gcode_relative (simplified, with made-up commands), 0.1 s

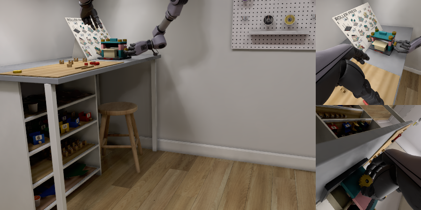R 324 -95 854, 90 42 -3, -41 85 -33, 27, tips 13 26 124, 22 67 125, 5 68 125, -12 43 56, -28 40 50. L 160 200 1010, -12 -41 -91, -98 22 3, 96, tips 15 10 124, 26 -104 125, 5 -104 126, -11 -40 66, -27 -38 59. Base. Camera -1386 1029 998, 76 -61 -24, -63 -78 -1

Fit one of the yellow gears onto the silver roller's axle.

T1 G91 G1 X1.7 Y1.1 Z0.0 A0.0 B0.0 C0.0 S12.1
T1 M100 (thumb) 1.0 0.8 0.0
